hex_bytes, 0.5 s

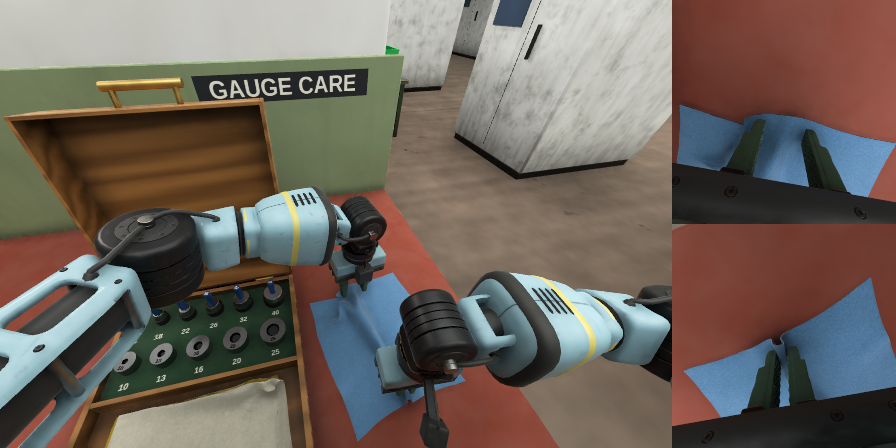R 119 495 138, 1 100 0, -99 1 -15, 10. L 42 503 342, -3 100 -1, 93 3 36, 40. Base. Head 0 41. Camera 517, 0 66 75, 100 0 0

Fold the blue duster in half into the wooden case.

800800800800800800F298058028007FD8127FFAD9800800800800800
